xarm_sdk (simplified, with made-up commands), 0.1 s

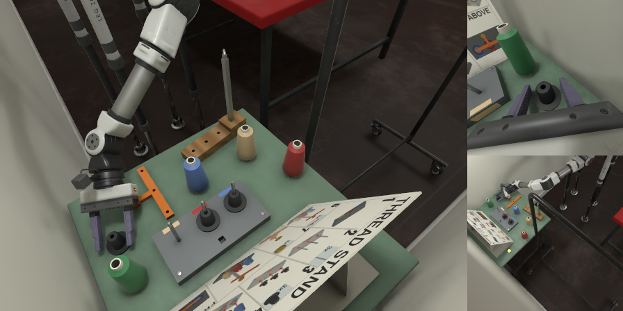R 765 -547 804, 69 -53 -49, -61 -80 0, 56. Base. Camera 1135 -504 1379, -46 41 -79, 72 69 -7
arm.set_servo_cartesian([765.1, -547.4, 803.8, -179.9, -60.8, -37.4])
arm.set_gripper_position(435)
base.move(0.0, 0.0, 0.0)

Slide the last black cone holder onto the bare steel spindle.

arm.set_servo_cartesian([766.4, -547.9, 801.8, -179.9, -60.7, -37.4])
base.move(-0.1, 0.0, 0.0)
